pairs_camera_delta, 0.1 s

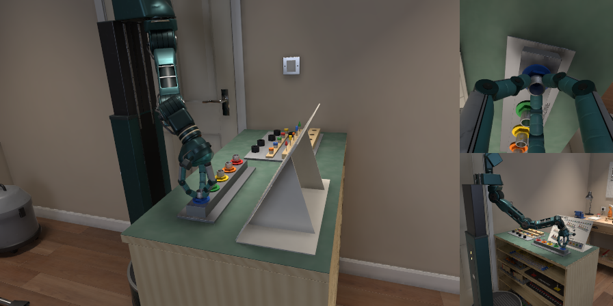R -85 109 914, 7 94 34, -78 -16 60, 19, tips 0 -18 152, 15 9 152, -16 9 152. Base. Camera 1332, -7 -94 -33

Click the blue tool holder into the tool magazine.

position x=+0 y=-5 z=-2 rotation rx=-0.1 ry=+0.0 rz=+0.0 grip=+1 thumb thumb_x=+0 thumb_y=-1 thumb_z=-1 index index_x=+1 index_y=+1 index_z=-1 middle middle_x=+0 middle_y=+0 middle_z=-1 | base forward=+0 left=+0 turn_left=+0.0
